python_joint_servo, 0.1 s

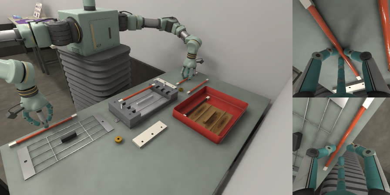R joints 87 112 -104 139 -130 94 12, 188 -467 44, 0 0 -100, -98 20 0, 33, tips 0 -24 147, 21 12 146, -21 12 146. L joints 86 54 -101 88 -119 90 -4, 518 371 15, 0 0 -100, 98 -20 0, 18, tips 0 17 147, 15 -9 147, -15 -9 147. Torso joints 342. Base. Camera 809 -618 525, -44 69 -58, 83 56 3
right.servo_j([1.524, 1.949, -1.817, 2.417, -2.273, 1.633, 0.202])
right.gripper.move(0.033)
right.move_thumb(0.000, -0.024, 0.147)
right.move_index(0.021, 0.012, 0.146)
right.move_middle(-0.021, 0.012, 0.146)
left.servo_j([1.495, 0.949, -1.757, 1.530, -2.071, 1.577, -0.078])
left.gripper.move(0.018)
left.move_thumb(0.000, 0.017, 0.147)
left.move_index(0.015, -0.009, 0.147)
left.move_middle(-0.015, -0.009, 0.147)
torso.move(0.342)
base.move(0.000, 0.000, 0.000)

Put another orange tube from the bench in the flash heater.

left.servo_j([1.493, 0.947, -1.758, 1.524, -2.070, 1.576, -0.080])
left.gripper.move(0.001)
left.move_thumb(0.000, 0.018, 0.147)
left.move_index(0.011, -0.006, 0.147)
left.move_middle(-0.010, -0.006, 0.147)
